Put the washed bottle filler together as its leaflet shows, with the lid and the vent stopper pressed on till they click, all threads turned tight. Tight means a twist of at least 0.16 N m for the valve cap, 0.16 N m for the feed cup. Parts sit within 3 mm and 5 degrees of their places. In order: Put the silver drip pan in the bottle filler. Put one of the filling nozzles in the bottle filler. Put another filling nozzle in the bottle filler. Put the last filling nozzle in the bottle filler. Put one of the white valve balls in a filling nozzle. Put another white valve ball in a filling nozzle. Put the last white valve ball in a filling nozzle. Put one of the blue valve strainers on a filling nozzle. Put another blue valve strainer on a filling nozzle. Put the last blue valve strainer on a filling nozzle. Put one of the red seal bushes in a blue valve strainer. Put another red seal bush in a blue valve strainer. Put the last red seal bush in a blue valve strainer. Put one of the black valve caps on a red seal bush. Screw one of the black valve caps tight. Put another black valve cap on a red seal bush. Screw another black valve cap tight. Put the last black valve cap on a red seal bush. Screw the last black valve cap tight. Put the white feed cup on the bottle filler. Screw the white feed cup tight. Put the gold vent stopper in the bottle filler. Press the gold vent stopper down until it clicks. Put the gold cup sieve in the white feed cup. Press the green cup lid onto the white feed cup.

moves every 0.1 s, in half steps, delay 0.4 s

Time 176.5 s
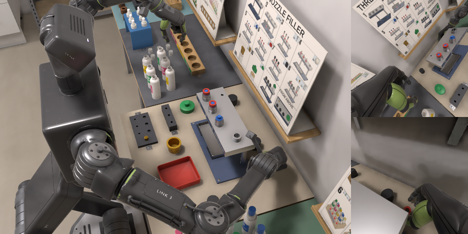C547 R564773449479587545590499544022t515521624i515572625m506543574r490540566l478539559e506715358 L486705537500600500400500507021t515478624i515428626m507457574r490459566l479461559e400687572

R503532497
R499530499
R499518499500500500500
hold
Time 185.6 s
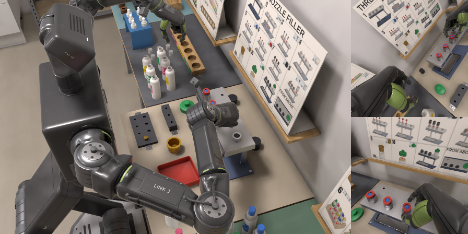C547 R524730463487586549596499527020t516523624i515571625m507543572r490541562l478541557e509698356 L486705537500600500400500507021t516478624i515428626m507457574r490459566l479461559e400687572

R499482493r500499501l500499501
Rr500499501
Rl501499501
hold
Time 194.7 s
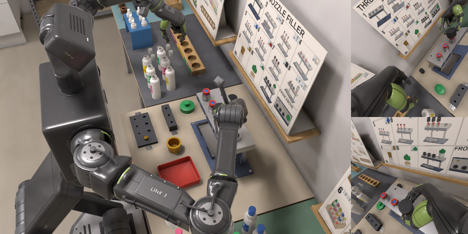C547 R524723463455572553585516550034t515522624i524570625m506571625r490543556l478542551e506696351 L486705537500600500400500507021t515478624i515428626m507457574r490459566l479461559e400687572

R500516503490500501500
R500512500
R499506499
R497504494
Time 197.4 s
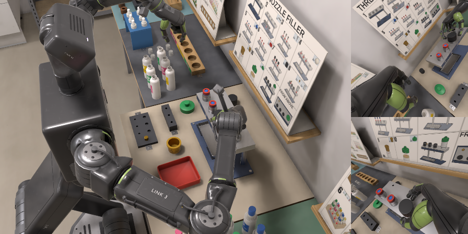C547 R525730462456573553585516550052t515513624i524580625m506581625r490541564l479539558e506699350 L486705537500600500400500507021t515478624i515428626m507457574r490459566l479461559e400687572

R491472514467448457500
R486486515466442447500t500496500l500500501
R484492515471440443500t500498500e517460549
R482502510478446445500e510466532
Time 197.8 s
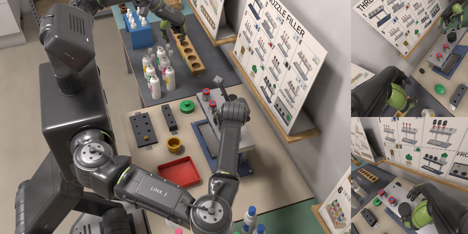C547 R526721461458582538578511561045t515518624i523578625m506578625r490540565l478539559e508692354 L486705537500600500400500507021t516478624i515428626m507457574r490459566l479461559e400687572

R486516505484458452500e505486514
R490520501492472467500
hold
R497500500500496497500
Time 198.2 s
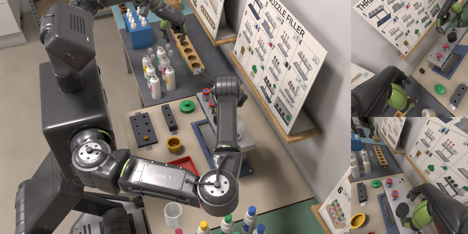C547 R524720464486599505549502587050t515514624i524579625m506579625r490540566l478539560e512684364 L486705537500600500400500507021t515478624i515428626m507457574r490459566l479461559e399686572

R499498499
hold
R499504499
R497514500
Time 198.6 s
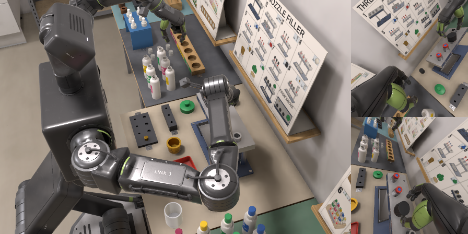C547 R523723464501600500538499593050t515514624i524579625m506579625r490540566l478539560e512684365 L486705537500600500400500507021t515478624i515428626m507457574r490459566l479461559e400686572

R497520500t500505500i500495500m500495500
R499522499
R499518499t500505500i500495500m500495500
Rt500504500i500495500m500495500
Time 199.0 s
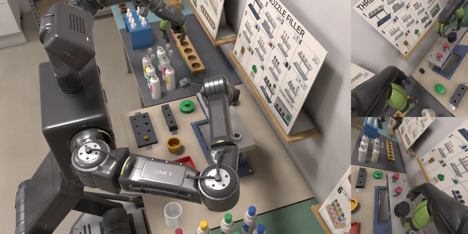C547 R523725464501600500538499593050t515514624i524579625m506579625r490540566l478539560e513685365 L486705537500600500400500507021t515478624i515428626m507457574r490459566l479461559e399686572

Rt500499500i500495500m500495500
Ri500495500m500495500
Ri500495500m500498500
Rt500505499i499498499m500498499
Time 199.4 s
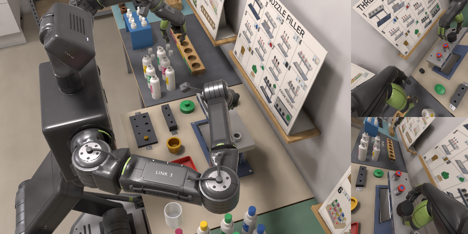C547 R523729464501600501538499593039t515519624i524573625m506573625r490540566l478539560e513687365 L486705537500600500400500507021t516478624i515428626m507457574r490459566l479461559e399686572

Rt501514498i499495499m500495498r500500498l501500498
Rt502521496i499491498m500491497r500500497
Rt502521495i499490497m500490496r500500497l501500497
Rt501515498i499491498m500492498r500500497
R499498499500506500500r500500497l501500498
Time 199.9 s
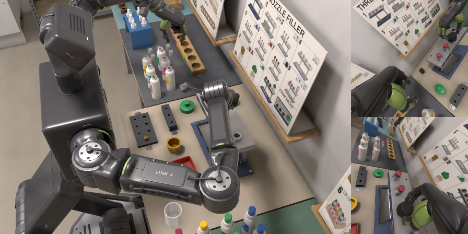C547 R523729465501600500538499593035t515519624i524569625m506569625r490540565l479539559e513687365 L486705537500600500400500507021t515478624i515428626m507457574r490459566l479461559e399686572

R500498497500538500500t501515497r500500497l500500498e504502513
R500498497500574500500r500500497l500500498
R500498497499596499500t502516496m500491497l500500498
R502498496499604499500t502518496i498490498m500490497r500501497l500501498
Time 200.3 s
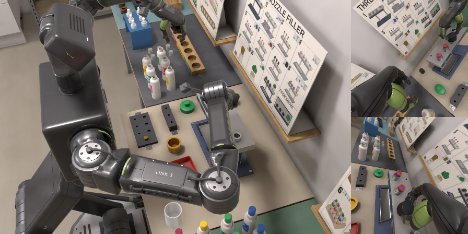C547 R523729465501600501538499592033t515520624i524568625m506569625r490540562l479539556e513687365 L486705537500600500400500507021t516478624i515428626m507457574r490459566l479461559e399686572

R502498496501606499500t502520495i498489497m500489496l500501498
R502498496501608499500t502522495l500501498
R500498497499606499500r499501499e496448603
R500498497497606500500l500501499e483414601
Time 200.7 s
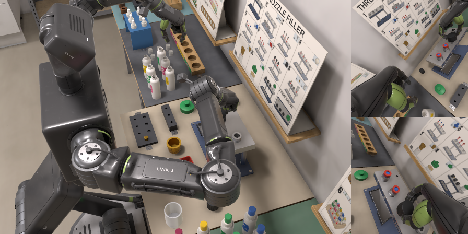C547 R523729464501600500581500559033t515521624i524568625m506569625r490540559l479540554e515685376 L486705537500600500400500507021t516478624i515428626m507457574r490459566l479461559e400687572

R500498494497606500500e471406596
R500498494497608500500r500502499e461416594
R500498494499608499500e454428589
R500496494501608499500
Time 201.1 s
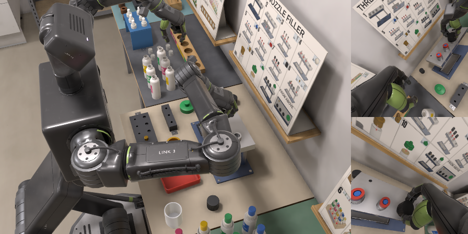C547 R523729464500600500597500475033t514520624i524568625m507568625r490541557l478541551e514675396 L486705537500600500400500507021t516478624i515428626m507457574r490459566l479461559e400687572

R500496494501608499500e494536551
R500498494500608500500t505523494e498542542
R500498494499606501500e488516538
R499498496500606500500e487502530
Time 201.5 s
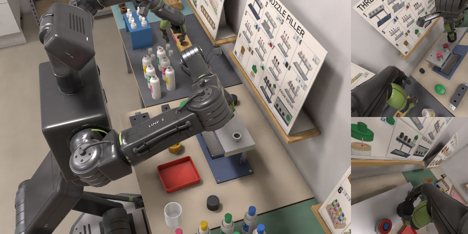C547 R523729464501600499559499419033t513520624i524567625m507568625r490543556l478542551e507662413 L486705538500600500400500507021t516478624i515428626m507457574r490459566l479461559e400686572

R499498496501608499500
R500496497501606499500
R500496497503606500500e523536474
R500498497503606500500
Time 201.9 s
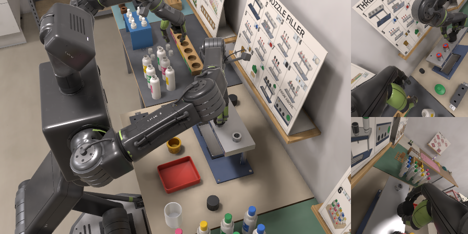C547 R523729464500600499474499403033t513520624i524567625m507568625r490543556l478542551e505667420 L486705537500600500400500507021t516478624i515428626m507457574r490459566l479461559e400687572

R500498497503608500500t506521495
R499498499501608499500
R500498497503608500500
R500498497503608500500
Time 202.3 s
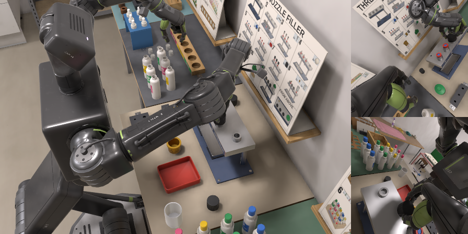C547 R523729464500600499419499441033t513521624i524568625m507569625r490543556l478542551e509673415 L486705537500600500400500507021t516478624i515428626m507457574r490459566l479461559e400687572

R500498497503608500500
R500498497503608500500
R500498497503608500500
R500498497501608499500
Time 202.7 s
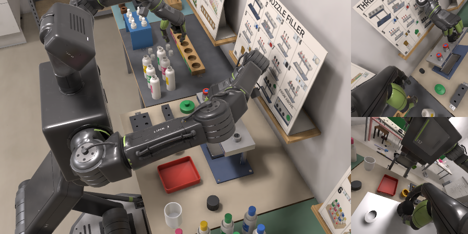C547 R522729464500600500401500516033t515521624i524568625m506569625r490543556l478542551e513671397 L486705537500600500400500507021t515478624i515428626m507457574r490459566l479461559e400687572

R500498497501608499500
R502500496501606499500
R500498494504574499500
hold
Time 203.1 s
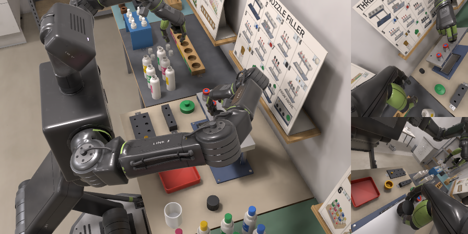C547 R523729465500600499441500581033t515521624i524568625m506569625r490543556l478542551e511664378 L486705537500600500400500507021t515478624i515428626m507457574r490459566l479461559e400687572

R499498496503508500500
hold
R499498496500500500500
hold
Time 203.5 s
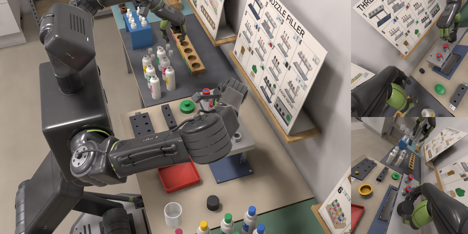C547 R523729465501600501498500600033t516521624i524569625m506569625r490543556l478542551e504650375 L486705538500600500400500507021t516478624i515428626m507457574r490459566l479461559e400687572

hold
R499498496501502499500t502518496i498489497m499490497
R499500496t501507499i499496499m500496499
Rt500499500i500501500m500501500
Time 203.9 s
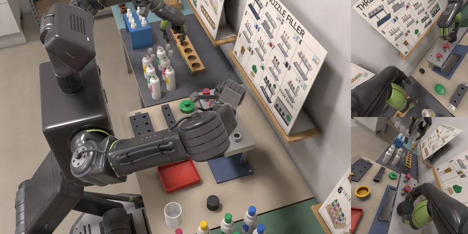C547 R523729465500600500499500600033t516521624i524569625m506569625r490543556l478542551e504650375 L486705537500600500400500507021t516478624i515428626m507457574r490459566l479461559e400687572

R499500496500498500500t500497500i500503500m501503500
R499500496503482500500t500495500i500504500m500504500
R499498496503460500500t500495500i500506500m500506500r500499504l501498502
R502498496501432501500t499498500m500506500l501497503
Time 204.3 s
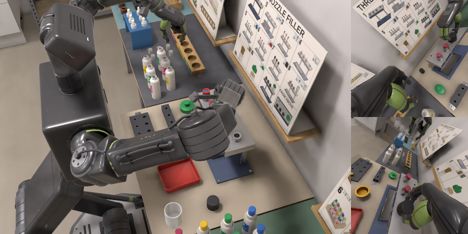C547 R523729465501600501500499600034t516521624i524570625m506570625r490543556l478542551e504649375 L486705537500600500400500507021t515478624i515428626m507457574r490459566l479461559e400687572

R501496499500410500500m500503500r500498507l500498505
R500498500501398501500t499501500
R497498500501396501500i499500500m500499500r500501503l501500503
R499498499501396501500r500500502l501500502
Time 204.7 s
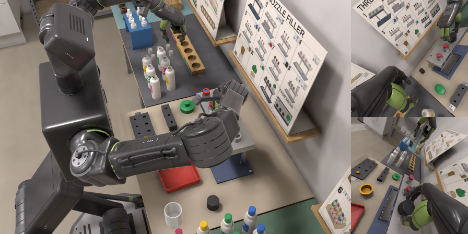C547 R523729464501600501479499598045t516516624i524576626m506576625r490542558l479540552e509660374 L486705537500600500400500507021t515478624i515428626m507457574r490459566l479461559e400687572

R499496499500396500500r500500502
R499496499500394500500l500500502
R499498499500396500500r500499501e483506610
R499498499499396499500r500499501
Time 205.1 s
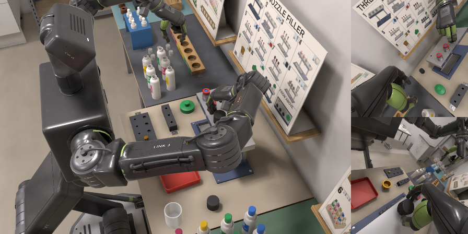C547 R523729464499600502419499558046t515517624i524577626m506578626r490541564l479539557e514672389 L486705537500600500400500507021t516478624i515428626m507457574r490459566l479461559e399687572

R499496499499396499500
R497496497499396499500e469478576
R499498496499394499500e464456562
R500496497499396499500
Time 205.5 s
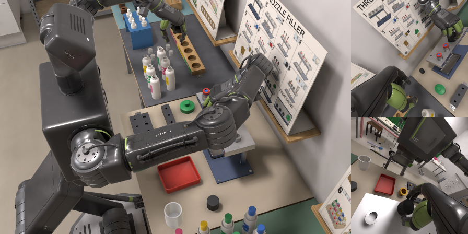C547 R523729464498600501403498475046t515517624i523577626m506577626r490540566l479539559e511675410 L486705537500600500400500507021t515478624i515428626m507457574r490459566l479461559e400687572

R499496496500396500500e488478513
R499498496500396500500e500490492
R500498497500398500500e511504477
R499498499500398500500e515502468
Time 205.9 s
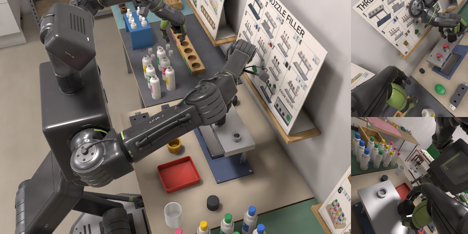C547 R523729464498600499449499414046t515517624i523577626m506577626r490540566l479539559e505668422 L486705537500600500400500507021t515478624i515428626m507457574r490459566l479461559e400686572

R499498499501396499500e502464466
R499498499501396499500e488432465
R497498497500398500500
R496498496500398503500
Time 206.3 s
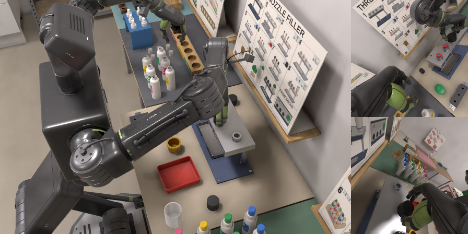C547 R523729464499600498514499401046t515517624i523577626m506577626r490540566l479539559e507667417 L486705537500600500400500507021t516478624i515428626m507457574r490459566l479461559e400686572

R499498496500398503500
R500498497501396501500
R497498497501396501500t500505500i500495500m500495500
R497498497501398501500
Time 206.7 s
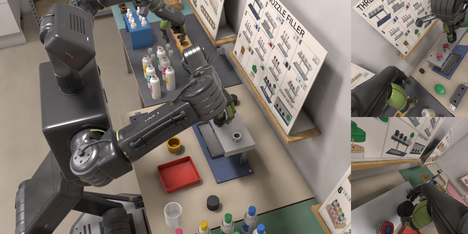C547 R523729464501600499580498439046t515517624i523577626m506577626r490540566l479539559e507657406 L486705537500600500400500507021t516478624i515428626m507457574r490459566l479461559e400687572

R500498500503404500500i500495500m500495500
R501498499503440500500t499499500i500495500m500495500
R500498497501478499500i500495500m500495500
Ri500499500m500494500
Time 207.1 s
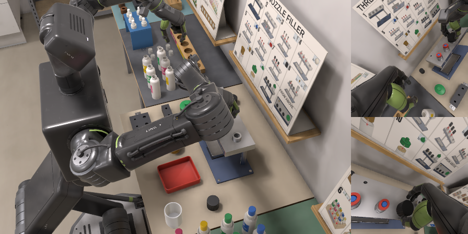C547 R523729464501600499599499512041t515519624i523575626m506575626r490540566l479539559e509657386 L486705537500600500400500507021t516478624i515428626m507457574r490459566l479461559e400687572

Rt500501500i500498500m500499500
Rt501510499i500495499m500497499r500500499l500500499
R497498497501508501500t501517497i499491498m500494497r500500497l501500497
R500500497500546503500t501514497i499492498
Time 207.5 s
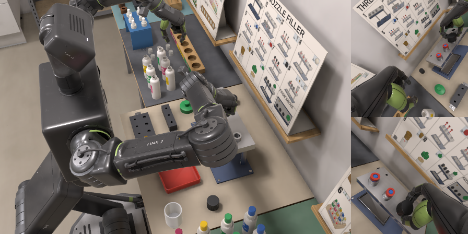C547 R524729464502600500588498548037t515518624i523570626m506569626r490540566l479539559e509659379 L486705537500600500400500507021t515478624i515428626m507457574r490459566l479461559e400687572

R500498497499586501500t501515497i499491498m500492497r500500497l501501497
R500498497499606499500t502515497r500500497l501501497e491484604
R500498497500612497500t502518496r500500497
R502496496499610499500t504520496i499490498m499491497r500500497l500500498
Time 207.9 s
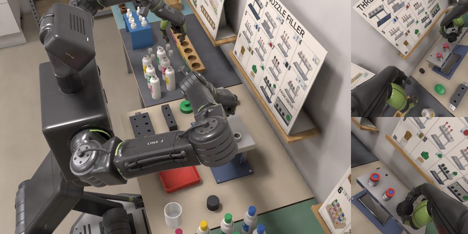C547 R523729464501600500591499542034t515520624i524570626m506568625r490540564l479539557e509659382 L486705537500600500400500507021t515478624i515428626m507457574r490459566l479461559e400687572

R502496496499610499500t504522495i498490497r500500497l500500498
R502498496499610499500e487520579
R500496497499610499500t505522495r500501498l500501498e497542562
R500496497499612499500e503558548
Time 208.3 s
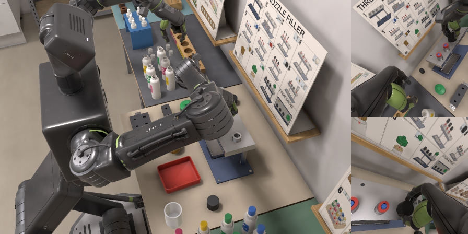C547 R523729464501600500594499466033t513520624i524569626m506568625r490540560l479540554e508658403 L486705538500600500400500507021t516478624i515428626m507457574r490459566l479461559e400687572

R502498496499610499500e495538542
R502496496499610499500r499501499l500501499e485510540
R502496496499612499500e487504530
R502496496501610499500
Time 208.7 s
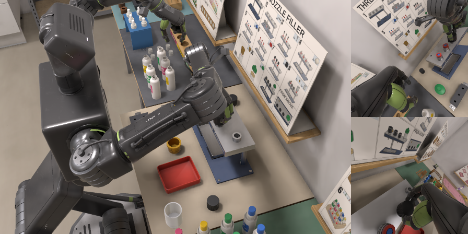C547 R523729464500600499540499408033t514520624i523569625m506568625r491540558l479540552e507666416 L486705537500600500400500507021t515478624i515428626m507457574r490459566l479461559e400687572

R502496496501610499500i499489497r500502499
R502496496501610499500e528542462
R502496496499612499500
R502498496500614500500
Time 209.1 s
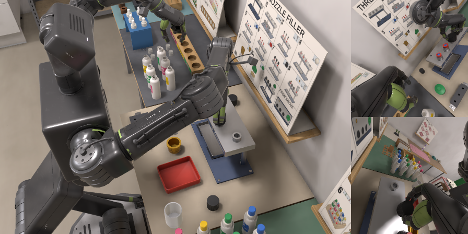C547 R522729464499600499452499413033t514521624i523569625m505568625r490541556l478542551e506669421 L486705538500600500400500507021t515478624i515428626m507457574r490459566l479461559e400686572

R502498496501612499500
R502498496501612499500
R502498496501612499500
R502498496501612499500
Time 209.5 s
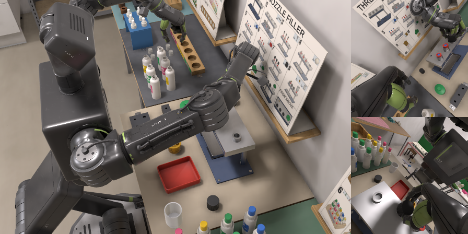C547 R522730464499600499406498465033t514521624i524569625m505568625r490543556l478542550e511674410 L486705537500600500400500507021t516478624i515428626m507457574r490459566l479461559e400686572

R499498496501606499500
R499496496503566500500
R499496496503526500500
hold
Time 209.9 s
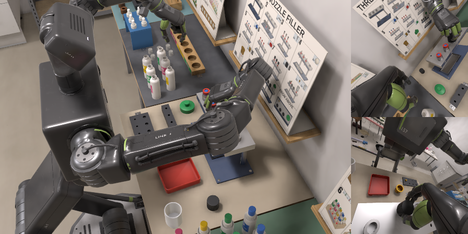C547 R523729465500600500411500545033t514521624i524569625m505568625r490543556l478542550e514671388 L486705537500600500400500507021t516478624i515428626m507457574r490459566l479461559e400686572

hold
R499498496501502499500t504516497i499491498m500492497
R499498496500504497500t501505499i500497499m500497499
R499498496500502497500t500499500i500501500m500501500
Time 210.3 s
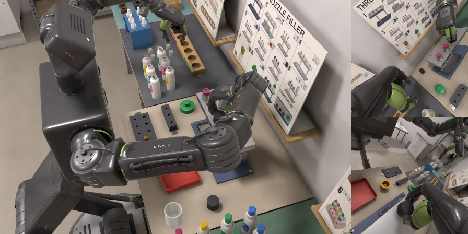C547 R523729465499600501435499576033t514521624i524569625m505568625r490543556l478542550e513668380 L486705537500600500400500507021t515478624i515428626m507457574r490459566l479461559e399686572

R500498494501496499500t500497500i500503500m500503500
R502498493501480499500t500496500i500505500m500505500
R502498493500460500500t501495500i500507500m500508500r500498504l501498502
R502498496500432500500t501499500i500504500m501508500r500499504l500498505
